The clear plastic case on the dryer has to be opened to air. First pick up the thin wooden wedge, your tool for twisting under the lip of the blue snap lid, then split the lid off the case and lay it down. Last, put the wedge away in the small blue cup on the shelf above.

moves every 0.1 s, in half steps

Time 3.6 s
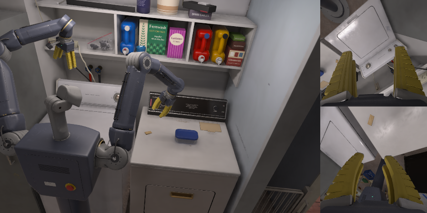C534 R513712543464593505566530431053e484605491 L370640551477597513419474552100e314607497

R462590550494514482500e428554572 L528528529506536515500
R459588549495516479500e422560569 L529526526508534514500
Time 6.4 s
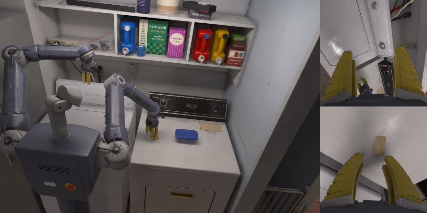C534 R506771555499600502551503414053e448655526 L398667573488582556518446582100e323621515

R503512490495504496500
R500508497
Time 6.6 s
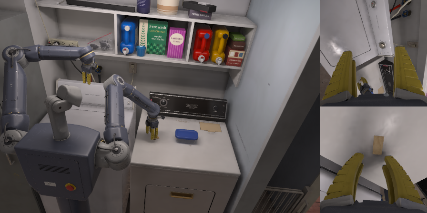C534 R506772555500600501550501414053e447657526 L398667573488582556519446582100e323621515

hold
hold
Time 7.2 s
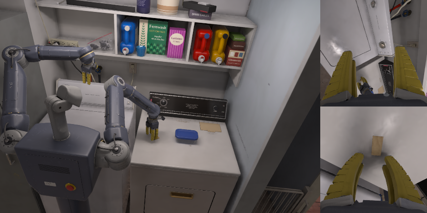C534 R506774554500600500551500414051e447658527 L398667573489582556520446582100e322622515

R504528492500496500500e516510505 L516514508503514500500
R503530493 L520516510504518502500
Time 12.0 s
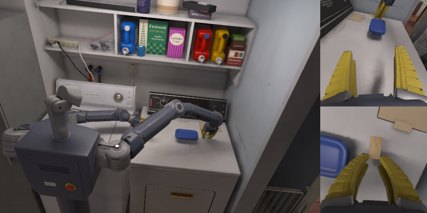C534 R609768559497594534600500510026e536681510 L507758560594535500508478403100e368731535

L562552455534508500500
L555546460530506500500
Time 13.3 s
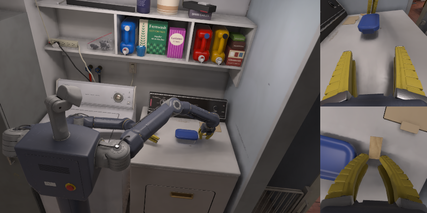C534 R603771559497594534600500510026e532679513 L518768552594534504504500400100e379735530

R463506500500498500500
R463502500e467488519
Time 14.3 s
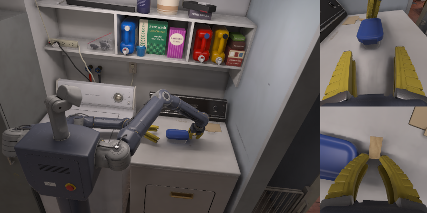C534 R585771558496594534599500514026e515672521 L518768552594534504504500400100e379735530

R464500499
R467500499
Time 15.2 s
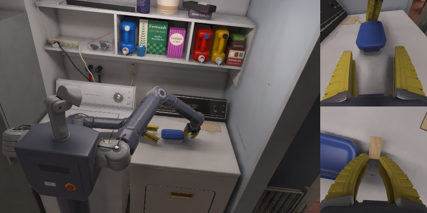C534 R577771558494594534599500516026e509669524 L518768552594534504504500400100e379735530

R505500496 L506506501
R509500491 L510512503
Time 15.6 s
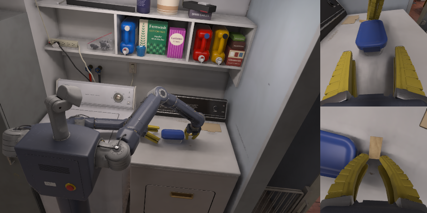C534 R578771556494594534599500516026e510668523 L520770553594534504504500400100e382737528

R513500443e525476484 L532530507
R508500430e524472482 L534526505500502500500
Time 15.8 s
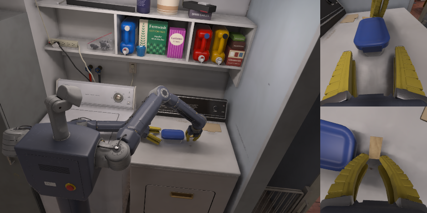C534 R579771552495594534599500516026e513666521 L523773554594534504504500400100e387741525

R504500420e523472481 L534516505
R497500421498500501500e520472483 L532510504
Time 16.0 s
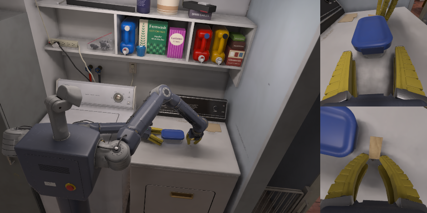C534 R580771544495594534599500516026e515662519 L526775554594534502503500400100e392743521

R484498430495502504500e506474488 L528504502
R468498442489502505500e489478498 L526502501500498500460
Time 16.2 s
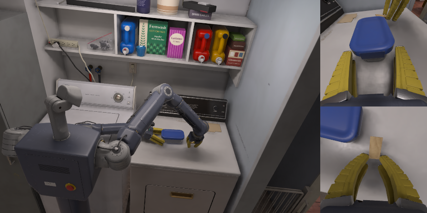C534 R579771534494594533599501515026e517659518 L530776554594534502503500400100e396743519

R445496458483502507500 L518500501501498502460
R429496470480504507500 L511502502501500502460
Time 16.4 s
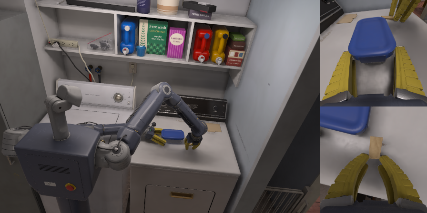C534 R575771530493595530599503515026e513657518 L532776554594534503503500400100e399742518

R419494480479506508500 L504500502500500500500
R414494483477506509500e426494524
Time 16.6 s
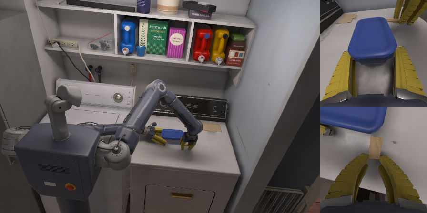C534 R565770526490597522599507512026e505657522 L533776554594534503503500400096e400742517

R411494483477506512500 L500500500500500500460
R413494482477506512500 L499500498500500500460
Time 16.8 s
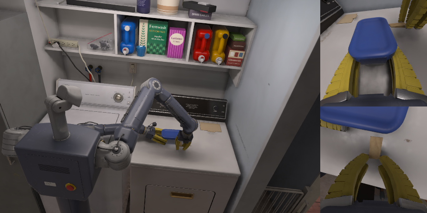C534 R556769524487598514599512509026e498656524 L533776555594534503503500400077e400742517

R421496483478504511500 L500500500500500500460
R429496487481504509500 L500502500500500500490
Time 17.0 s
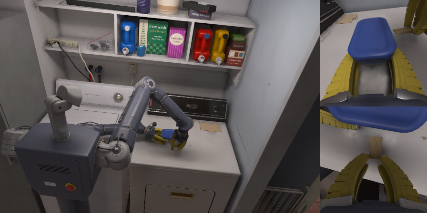C534 R547769522484598507599516506026e490656526 L533776554594534503503500400076e400742517

R446496490485504506500e456498507 L500502500500500500490
R465498493491502504500 L500502500500500500490
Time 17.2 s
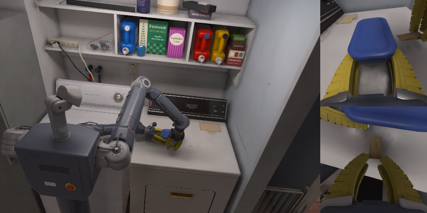C534 R541768521482598501598518503026e485656527 L533776554594534503503500400076e400742517

R485500496
R496500501498500501500
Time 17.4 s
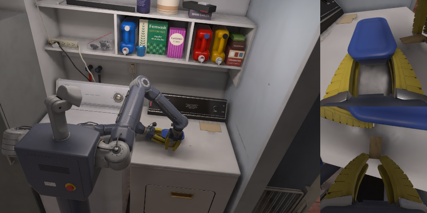C534 R539768521481598500598519503026e484656527 L533776554594534503503500400076e400742517

L500504500
hold
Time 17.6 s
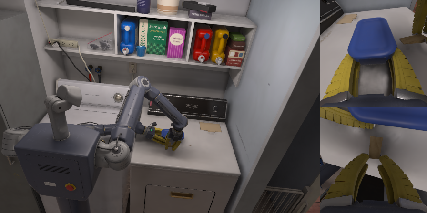C534 R539768521481598499598519503026e483656527 L533776554594534503503500400076e400742517

hold
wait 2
R501500504
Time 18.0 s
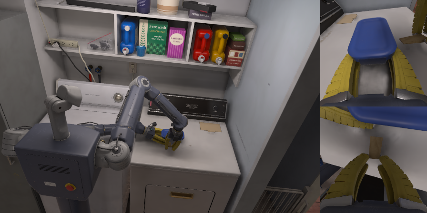C534 R539768521481598499598519503026e483656527 L533776554594534503503500400076e400742517

R500502510
R499502516
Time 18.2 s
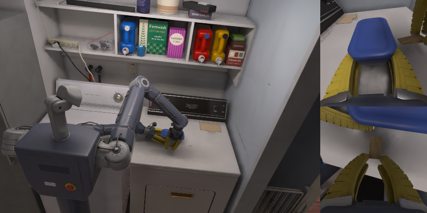C534 R539768522481598499598519503026e483656527 L533776554594534503503500400076e400742517

R498502521500502500500
R500502524
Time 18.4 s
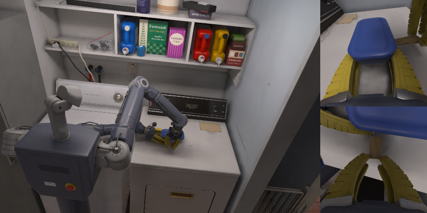C534 R539768525481598499598519502026e482657527 L533776554594534503503500400076e400742517

R499502523503500500500
R497504517507500503500
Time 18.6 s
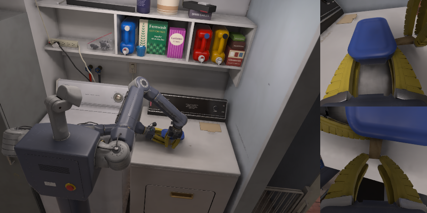C534 R538769527481598501598519502026e482658528 L533776554594534503503500400076e400742517

R497506512511500502500
R497508507518500504500
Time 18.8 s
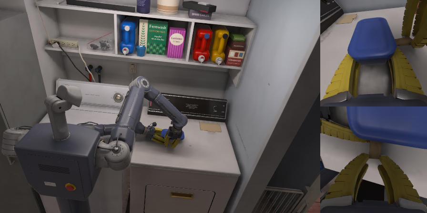C534 R538770528480598505598520503026e483657527 L533776554594534503503500400076e400742517

R498510504522500506500
R498512501523500508500
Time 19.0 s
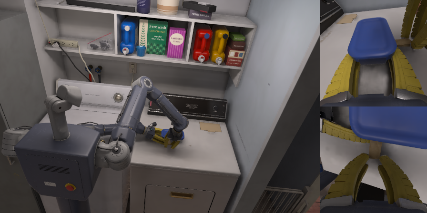C534 R538771528477596513597522505026e487656526 L533776554594534503503500400076e400742517

R498512501523498508500e546494489
R498512501523498508500e538506495
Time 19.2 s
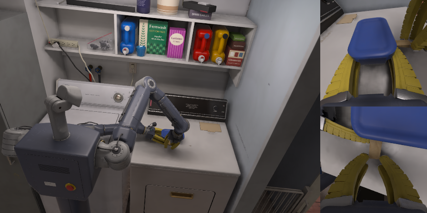C534 R538772528474594521597525508026e492655525 L533776554594534503503500400076e400742517

R500512503523498508500e540510493
R500512503519498506500e537510493
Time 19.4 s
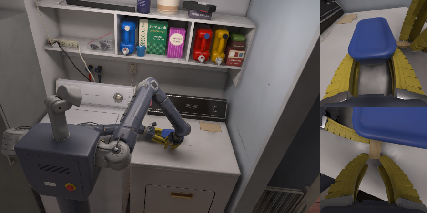C534 R538773529471591529596527511026e496656524 L533776554594534503503500400076e400742517

R501512502515498507500e531512495
R501512502512498506500e523516498
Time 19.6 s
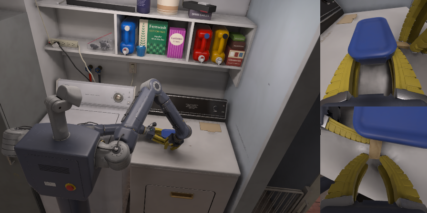C534 R538774529469589533595528512026e500657524 L533776554594534503503500400076e400742517

R501512502511498505500e519516499
R501510502507500503500e514512499
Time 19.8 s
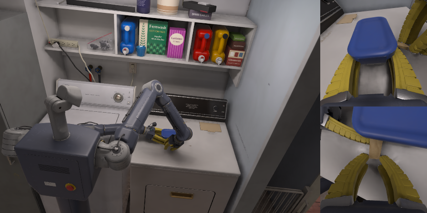C534 R538775529467587537595529515026e502659523 L533776554594534503503500400076e400742517

R500506500504500502500e512506499
hold
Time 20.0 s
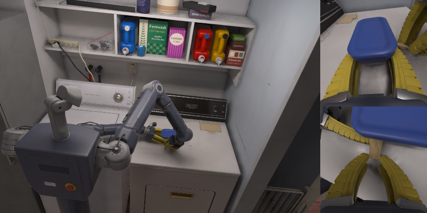C534 R538776529467586538594530515026e503659523 L533776554594534503503500400076e400742517

hold
hold
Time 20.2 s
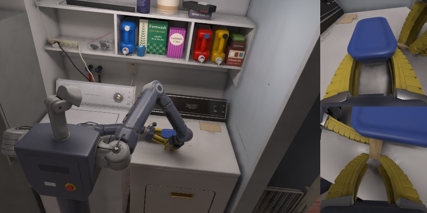C534 R538776529467586538594530515026e504659523 L533776554594534503503500400076e400742517

R500498497496500498500
R501494494492500496500
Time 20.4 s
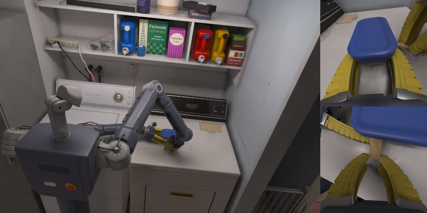C534 R538775529468587536595529514026e503659523 L533776554594534503503500400076e400742517

R499490486486502495500
R501486477483502493500 L500502500500500500532
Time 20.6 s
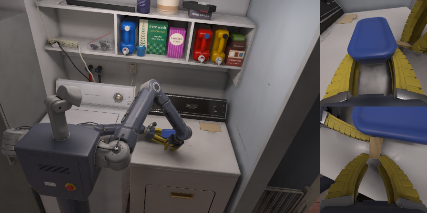C534 R538774527470590532595528512026e499659524 L533776554594534503503500400076e400742517

R501472467481502491500
R501456460481502491500
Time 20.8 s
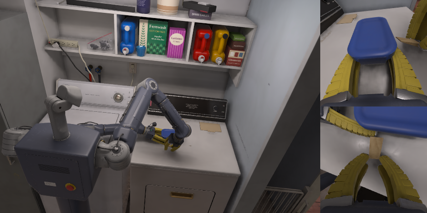C534 R538771523473593526596525509026e495657525 L533776554594534503503500400076e400742517

R501434460488502494500
R501418460492502496500e476430478 L500500500
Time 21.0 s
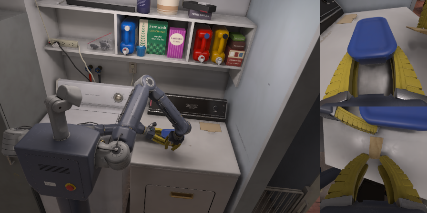C534 R538763519475594523597523508026e491653524 L533776554594534503503500400092e400742517

R501406460495500496500e478420469
R500406463496498495500e474420467
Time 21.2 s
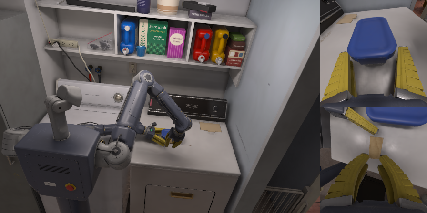C534 R538753514477595522597522507026e488644521 L533776554594534503503500400110e400742517

R500416473498494494500e470432470 L498498501
R500430483499488491500e468444474 L497496500
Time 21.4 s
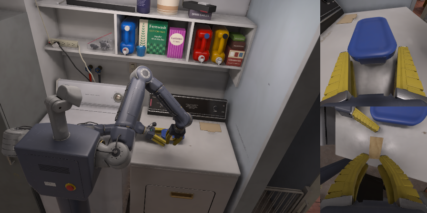C534 R538744512479596521598519510026e485636518 L533776554594534503503500400110e400742517

R498446497503480488500e466458480 L490492500
R497460510507472485500e464468484 L486486501500500503500
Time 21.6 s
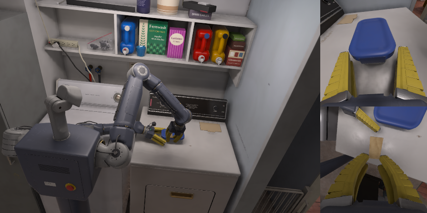C534 R538739512483596521597514518026e481631516 L532775554594534503503500400110e398742518

R497468517507470483500e465472486 L484472499500500507500
R497472520507468483500 L487460499500500510500
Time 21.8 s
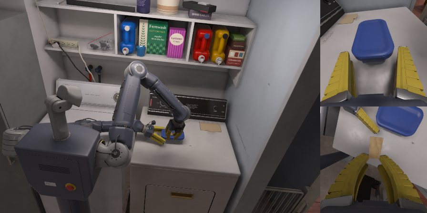C534 R537736514486597521595507530026e478628514 L530771554593537503503500400110e396738522

R495472521510468483500 L492450499499502513500
R495472521510470483500 L496450501499502516500
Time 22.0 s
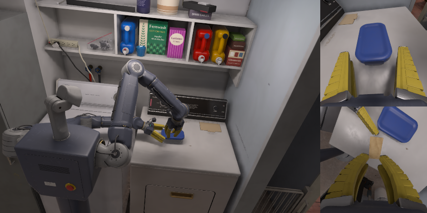C534 R537733516490597524591500541026e474626513 L529766554591542503503500400110e394731526

R496476518508476487500 L500460500501502514500
R495482514506482491500 L500474500500500510500
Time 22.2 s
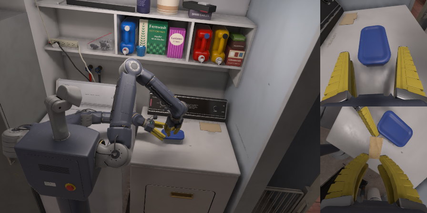C534 R536730518492597525587494548026e471624511 L529762554589546502503500400110e395724529

R499492508504490495500
L499496498
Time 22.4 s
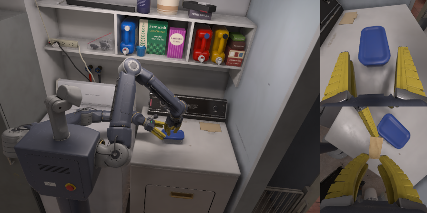C534 R536730518493596526586493551026e470623510 L529761554588547503503500400110e395721529

hold
hold
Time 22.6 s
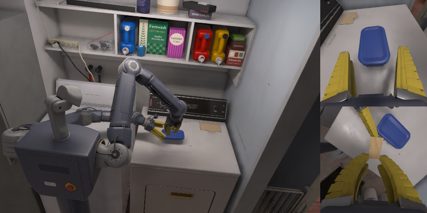C534 R536730518493596526586492551026e470623510 L529761554588547503503500400110e395721530

R499494506503494498500 L506502501
R498486511507486493500 L510502500
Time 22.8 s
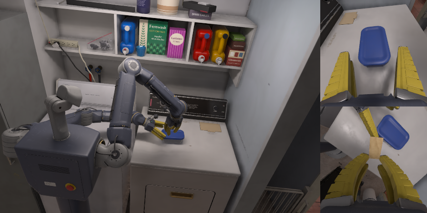C534 R536729519494596527584491553026e470622510 L530762554588547502503500400110e395721529

R496478515509478489500e486476481 L517504500
R494472522511472485500e484470475 L521506502
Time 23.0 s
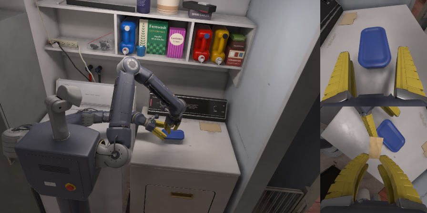C534 R536726521496595530578484560026e469620508 L532762555588547502503500400110e397722528

R493470525513470483500 L523506498
R493468525515470484500 L520504500500500500479
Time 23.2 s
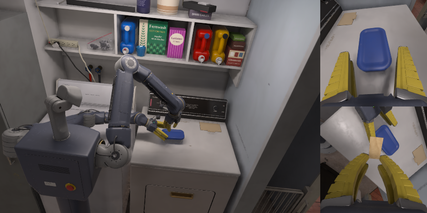C534 R535723524498594534570477568026e467617506 L534762554588547502502500400110e400723526

R493468525515470484500 L513502501
R493468527517470483500 L506502501
